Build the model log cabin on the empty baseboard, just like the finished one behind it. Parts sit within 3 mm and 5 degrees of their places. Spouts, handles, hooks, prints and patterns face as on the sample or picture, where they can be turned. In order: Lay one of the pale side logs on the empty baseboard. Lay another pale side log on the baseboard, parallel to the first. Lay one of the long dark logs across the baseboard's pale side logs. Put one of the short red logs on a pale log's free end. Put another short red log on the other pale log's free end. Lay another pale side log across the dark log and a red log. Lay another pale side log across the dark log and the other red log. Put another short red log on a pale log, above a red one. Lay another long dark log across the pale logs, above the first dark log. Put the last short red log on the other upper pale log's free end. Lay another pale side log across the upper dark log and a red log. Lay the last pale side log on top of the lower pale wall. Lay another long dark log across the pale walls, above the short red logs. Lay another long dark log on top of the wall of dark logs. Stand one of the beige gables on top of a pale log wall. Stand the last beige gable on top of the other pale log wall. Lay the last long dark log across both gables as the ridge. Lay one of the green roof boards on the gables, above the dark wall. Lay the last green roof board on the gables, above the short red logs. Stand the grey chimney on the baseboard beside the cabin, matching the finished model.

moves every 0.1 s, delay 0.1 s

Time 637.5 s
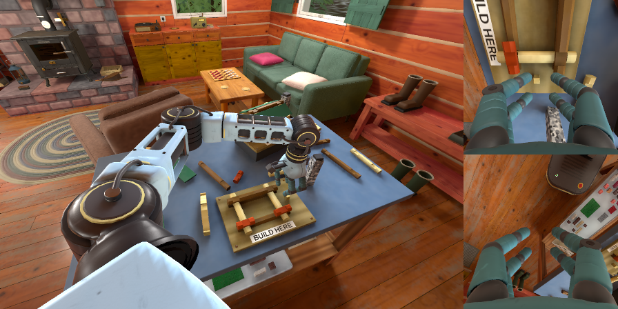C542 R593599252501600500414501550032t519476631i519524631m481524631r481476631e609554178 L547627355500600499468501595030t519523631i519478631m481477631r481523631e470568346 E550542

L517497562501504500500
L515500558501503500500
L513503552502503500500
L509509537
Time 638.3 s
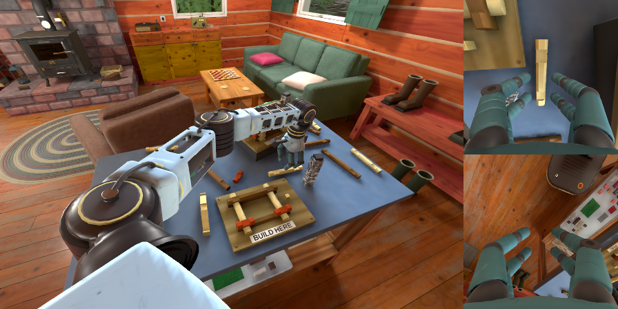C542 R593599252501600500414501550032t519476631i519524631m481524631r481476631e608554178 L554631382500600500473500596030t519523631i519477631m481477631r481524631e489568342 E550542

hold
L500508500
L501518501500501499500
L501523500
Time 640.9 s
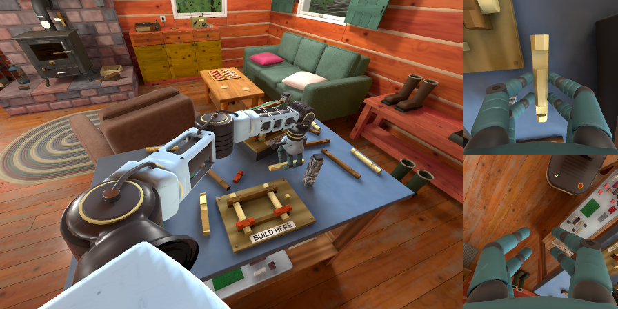C542 R593599252501600500414501550032t519476631i519524631m481524631r481476631e608554178 L553630381501600501478500598017t519516631i519483631m481484631r481517631e486568343 E550542

L476483476500520501500
L474488474499522501500
L474491474499522501500
L475493473499522500500
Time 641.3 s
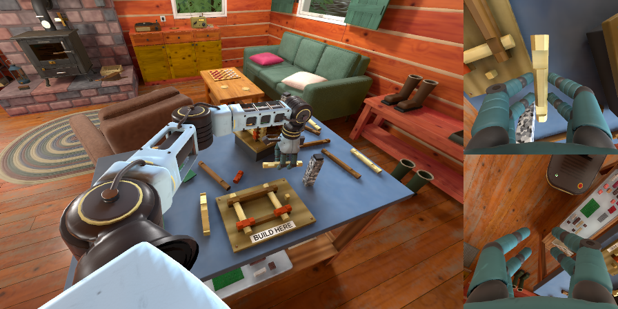C542 R593599252501600500414501550032t519476631i519524631m481524631r481476631e609554178 L545625372500600501504499600017t519516631i519483631m481484631r481517631e472566346 E550542

L475494473499522500500
L474495473499522501500e472494501
L474495474499522501500
L475495474499521501500
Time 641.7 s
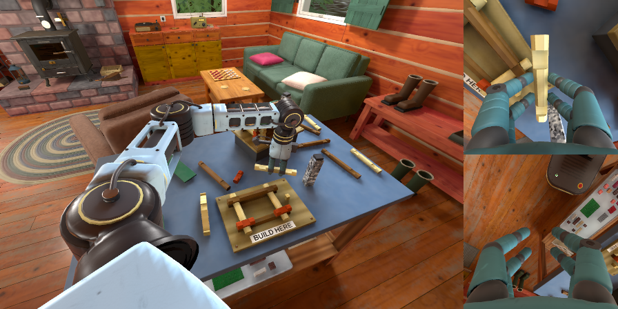C542 R593599252501600500414501550032t519476631i519524631m481524631r481476631e609555178 L536623363500600501530499595017t519516631i519483631m481484631r481517631e461564346 E550542

L475496474499521500500
L475496473499522500500
L475496473499522501500
L475496473499522501500
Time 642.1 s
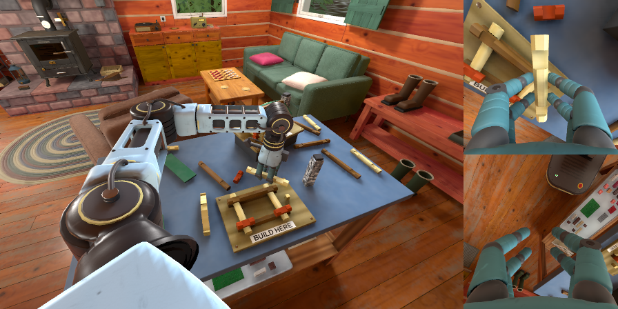C542 R593599252501600500414501550032t519476631i519524631m481524631r481476631e609555178 L527621354501600501554499584017t519516631i519483631m481484631r481517631e451563345 E550542

L475497474499522501500
L475497474499522500500
L475498474500522500500
L475498474500521501500
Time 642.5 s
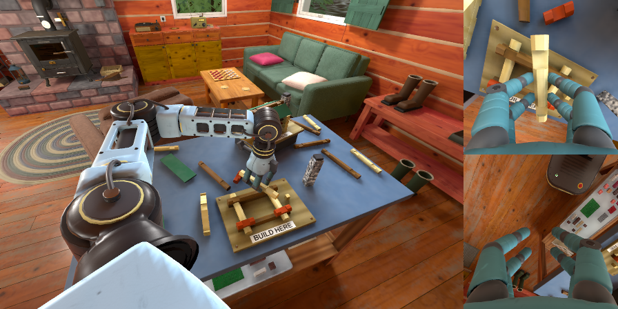C542 R593599252501600500414501550032t519476631i519524631m481524631r481476631e609555178 L518620345501600501575499566017t519516631i519483631m481484631r481517631e441562343 E550542

L475499474499521501500
L475500474499521501500
L477503476499520500500
L480507478500518500500
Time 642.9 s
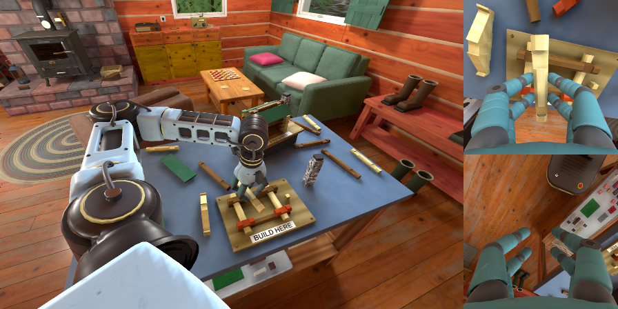C542 R593599252501600500414501550032t519476631i519524631m481524631r481476631e609555178 L510620336500600500589499545017t519516631i519483631m481484631r481517631e433560339 E550542

L486514485499512500500
L492518491499507501500
L496514496
L499507498500501500500
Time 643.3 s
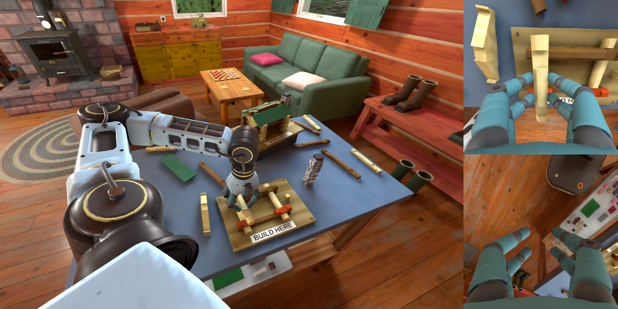C542 R593599252501600500414501550032t519476631i519524631m481524631r481476631e609555178 L506626332500600500594500534017t519516631i519483631m481484631r481517631e431561338 E550542

hold
hold
hold
L499505500500502500500
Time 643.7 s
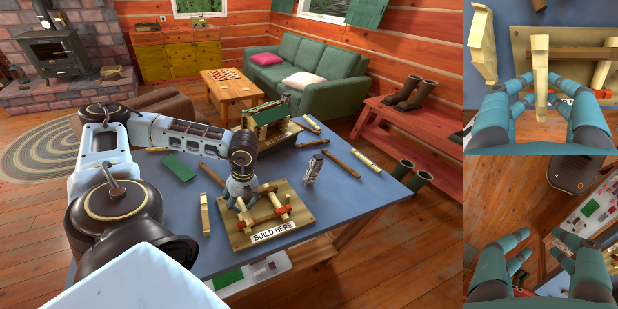C542 R593599252501600500414501550032t519476631i519524631m481524631r481476631e609555178 L506626332500600500594500534017t519516631i519483631m481484631r481517631e430561338 E550542

L500510500500503500500
L500513500
L500513499
L499512499
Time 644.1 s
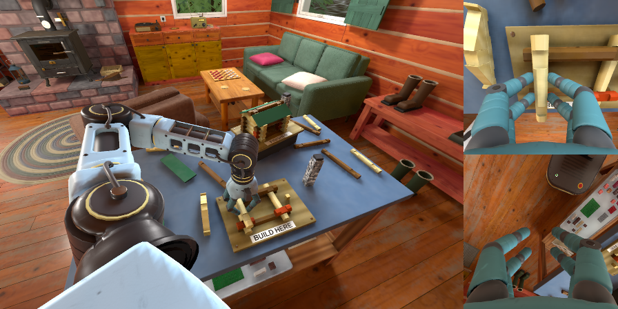C542 R593599252501600500414501550032t519476631i519524631m481524631r481476631e609555178 L506631332500600500595500531017t519516631i519483631m481484631r481517631e431562338 E550542

L499510499
L500507499
L500505499
hold
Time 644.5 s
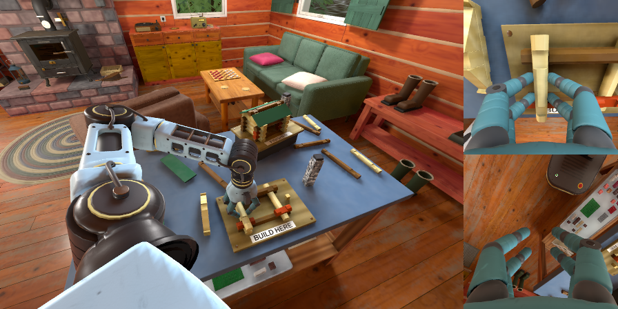C542 R593599252501600500414501550032t519476631i519524631m481524631r481476631e609555178 L506634332500600500595500531017t519516631i519483631m481484631r481517631e432562338 E550542

hold
L499500499
hold
hold
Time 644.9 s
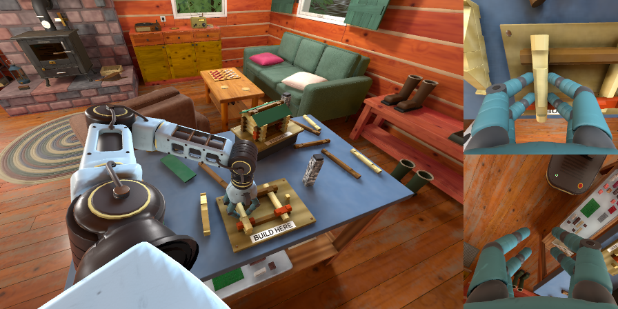C542 R593599252501600500414501550032t519476631i519524631m481524631r481476631e609555178 L506634332500600500595500531017t519516631i519483631m481484631r481517631e431562338 E550542

L500500499t500495498i500509497m500508497r500492497
L500501499t500500501i500501500m500499500r500499500
Lt500502500i500498500m500498500r500502500
Lt500504500i500496500m500496500r500504500
L499499499t500506500i500494500m500494500r500506500
L499495499m500494500r500506500
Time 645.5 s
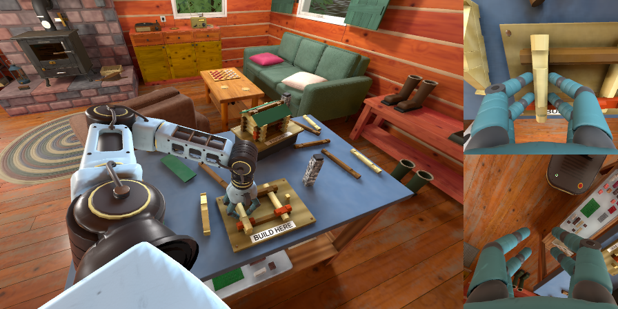C542 R593599252501600500414501550032t519476631i519524631m481524631r481476631e609555178 L506635332500600500595500531023t519519631i519480631m481481631r481520631e432562338 E550542

L499487499i500497500m500496500r500502500
L499479500
L495469504500498500500
L489464510500495500500
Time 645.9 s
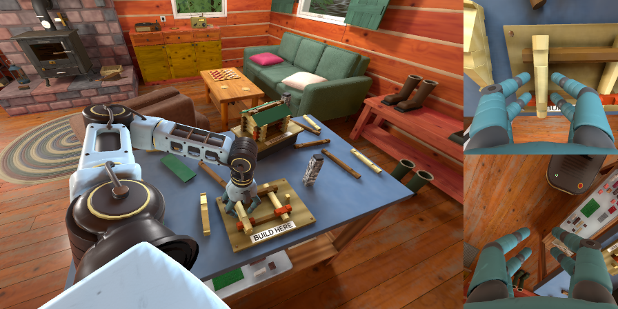C542 R593599252501600500414501550032t519476631i519524631m481524631r481476631e609555178 L506629332500600500595500531031t519523631i519476631m481476631r481524631e430561337 E550542

L476471522500489500500
L464481534501484500500
L455491543501480500500e466490473
L453495546502479500500e470493473
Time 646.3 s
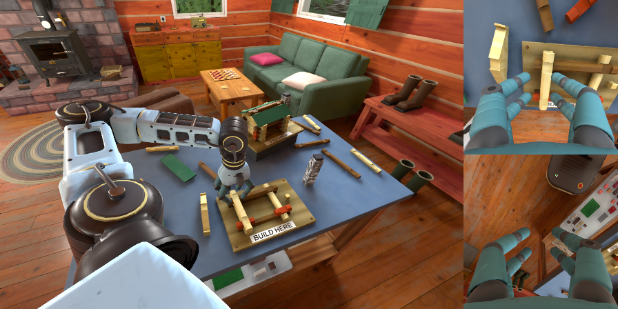C542 R593599252501600500414501550032t519476631i519524631m481524631r481476631e609555178 L497620341501600500589499545031t519523631i519476631m481476631r481523631e419556330 E550542

L453498546501479500500e476496476
L453500545501479501500
L452501545502479501500
L452502545502479501500
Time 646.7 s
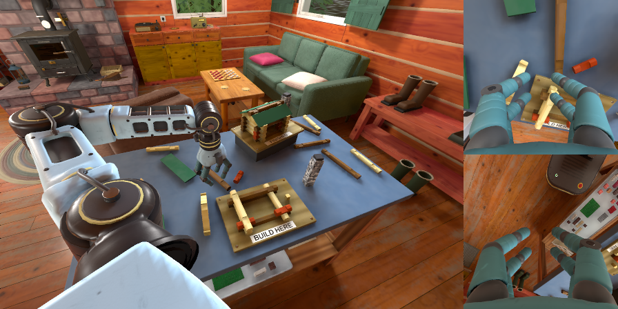C542 R594599252501600500414501550032t519476631i519524631m481524631r481476631e609555178 L480620358501600501574499567031t519523631i519476631m481476631r481523631e412555321 E550542

L452502546502478500500
L452502546502478500500
L452502546502478500500e499502499
L453503545502479500500e502504503
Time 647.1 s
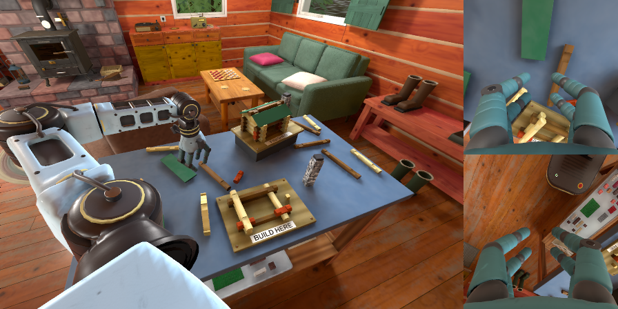C542 R594599252501600500414501550032t519476631i519524631m481524631r481476631e609555178 L463620375501600502554498584031t519523631i519476631m481476631r481523631e410554319 E550542

L453503545502479500500e505504507
L453504545502479501500e508503510
L453504545503479501500e511504514
L453504545503479500500
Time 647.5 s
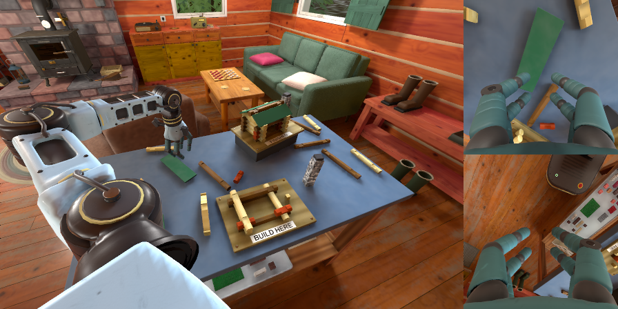C542 R594599252501600500414501550032t519476631i519524631m481524631r481476631e609555178 L446622391501600504530496595031t519523631i519476631m481476631r481523631e412555322 E550542

L453505545503478500500
L454507545502478500500
L457509542502480501500
L463512537502483501500
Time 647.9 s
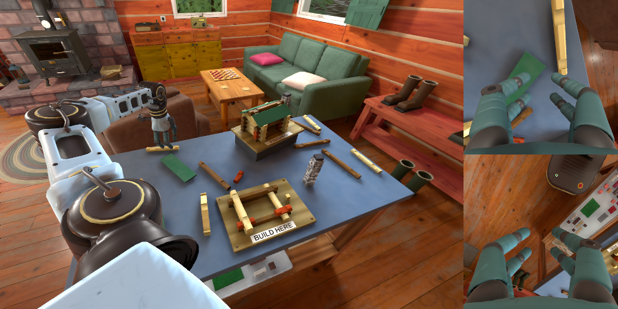C542 R594599252501600500414501550032t519476631i519524631m481524631r481476631e609555178 L429624408501600505503495600031t519523631i519476631m481476631r481523631e421558331 E550542

L474516525502488501500
L486519513
L494514505
hold
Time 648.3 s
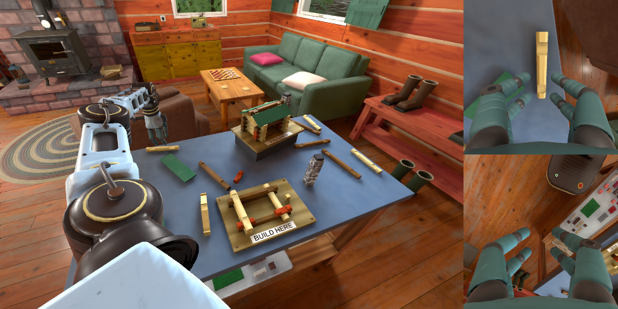C542 R594599252501600500414501550032t519476631i519524631m481524631r481476631e609555178 L420630416500600506490494599031t519523631i519476631m481476631r481523631e432562338 E550542

L500501499
hold
hold
L501509500
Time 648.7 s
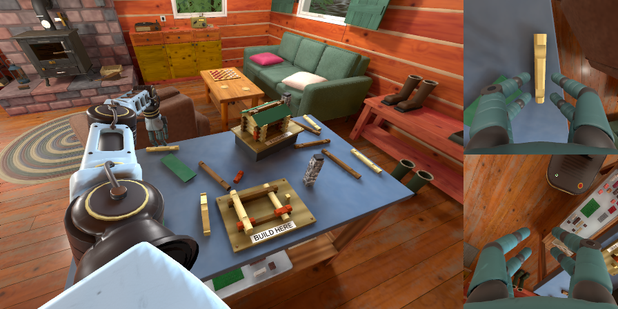C542 R594599252501600500414501550032t519476631i519524631m481524631r481476631e609555178 L420631417499600507490493599031t519523631i519476631m481476631r481523631e432562338 E550542

L502518500
L503523500
L502522499
L501517499
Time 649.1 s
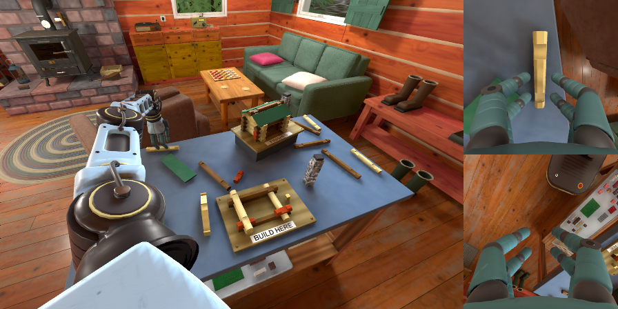C542 R594599252501600500414501550032t519476631i519524631m481524631r481476631e609555178 L421637417499600507490493599031t519523631i519476631m481476631r481523631e437566340 E550542

L500512498
L500506498
L500502498
hold
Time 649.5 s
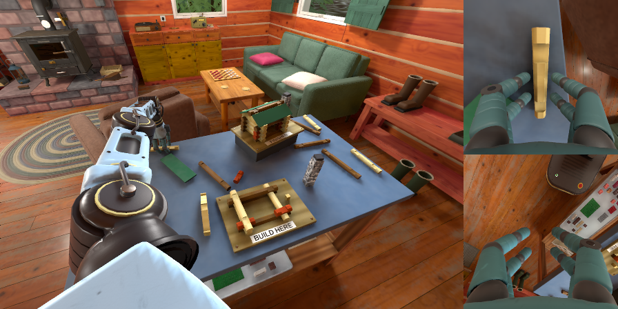C542 R594599252501600500414501550032t519476631i519524631m481524631r481476631e609555178 L420642417499600507490493599031t519523631i519476631m481476631r481523631e440569341 E550542

hold
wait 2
L500500498t500494500i500506500m500505500r500496500
hold
Lt500494500r500496500
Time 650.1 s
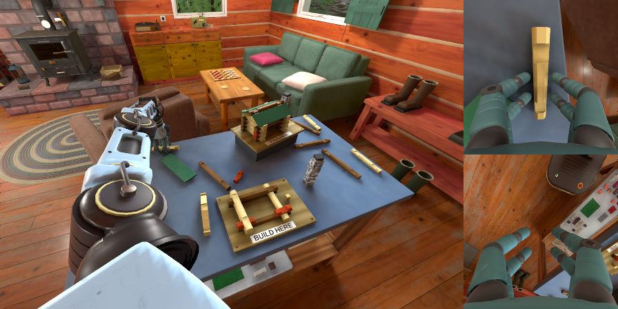C542 R594599252501600500414501550032t519476631i519524631m481524631r481476631e609555178 L420642417499600507490493599026t519521631i519478631m481478631r481522631e440570341 E550542

L500500499t500494500i500506500m500505500r500496500
Lt500494500i500506500m500505500r500496500
Lt500500499i500501499m500505500r500496500
L500499499m500499500r500499500
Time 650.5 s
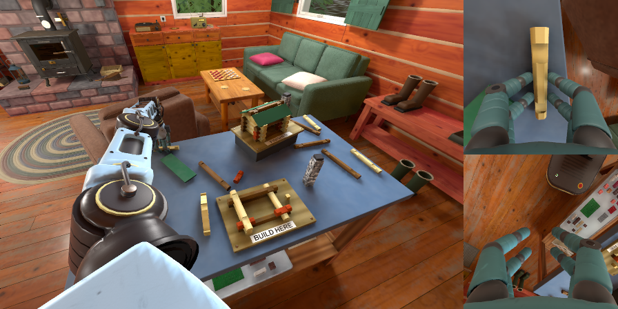C542 R593599252501600500414501550032t519476631i519524631m481524631r481476631e609555178 L420642417499600507490493599018t519516632i519482632m481482631r481518631e441570342 E550542

L500497499t500493497i500508497m500506497r500495498
L500490499t500488497i500515495m500512495r500489496
L501481498t500486496i500519493m500518493r500484494
L503469496
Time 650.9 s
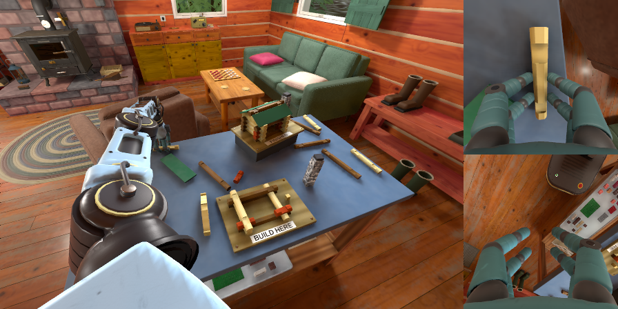C542 R594599252501600500414501550032t519476631i519524631m481524631r481476631e609555178 L421640417499600507490493599017t519515631i519482631m481483631r481517631e438567340 E550542

L508463492500502500500m500516494
L523467483500508499500
L538475473500513499500
L549483466500516500500
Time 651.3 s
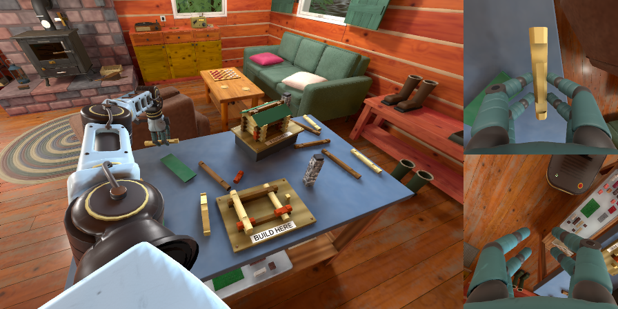C542 R594599252501600500414501550032t519476631i519524631m481524631r481476631e609555178 L426629414499600507495493600016t519515631i519482631m481484631r481516631e424559333 E550542

L553486463499517500500
Re501500501 L554490463499518499500e484497486
L555492463498518499500
L555494463498518499500
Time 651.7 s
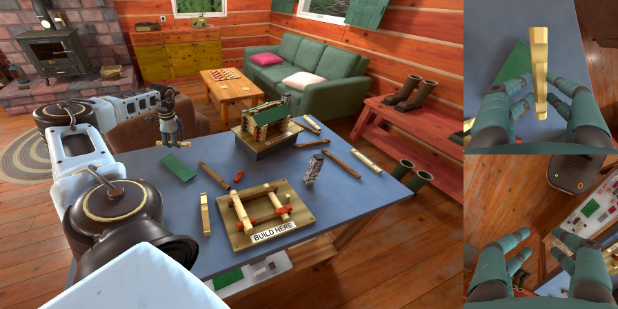C542 R594599252501600500414501550032t519476631i519524631m481524631r481476631e609555178 L444624402500600507516493598016t519515631i519482631m481484631r481516631e417556327 E550542

L555495463498518499500
L554495463499518499500
L554495463499518499500
L554496463499518500500
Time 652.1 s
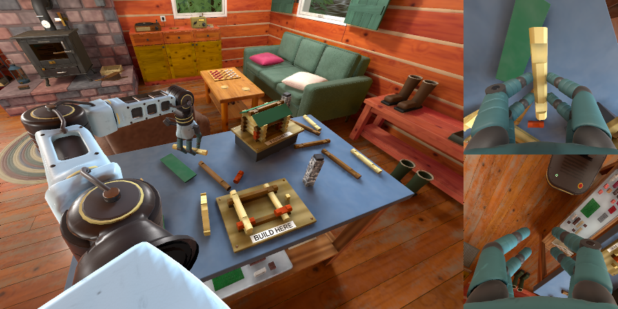C542 R594599252501600500414501550032t519476631i519524631m481524631r481476631e609555178 L464622389502600507537493592016t519515631i519482631m481484631r481516631e416556326 E550542

L555496463498518500500
L555496463498518499500
L555497463499518499500
L554497463499518499500
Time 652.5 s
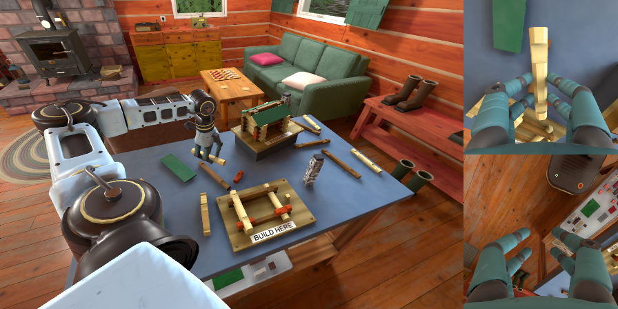C542 R593599252501600500414501550032t519476631i519524631m481524631r481476631e609555178 L483621377503600505557494582016t519515631i519482631m481484631r481516631e420557330 E550542

L554497463499518499500
L554497463499518499500
L554497463500518499500
L554497463500518499500e537506521
